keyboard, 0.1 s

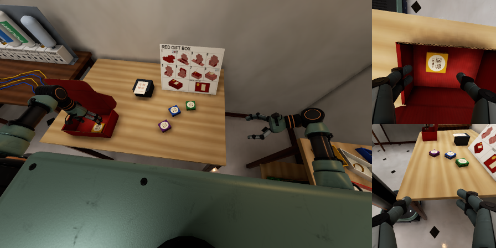R 336 586 286, -80 59 12, 13 -1 99, 90, tips 0 -54 146, 12 53 147, -12 53 147. L -553 631 348, 0 100 0, -100 0 5, 87, tips 0 54 146, 12 -50 147, -12 -51 147. Base. Camera 738, 0 89 46, 100 0 0

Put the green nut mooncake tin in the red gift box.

L> d19 r4 w6 q4 l1 z4
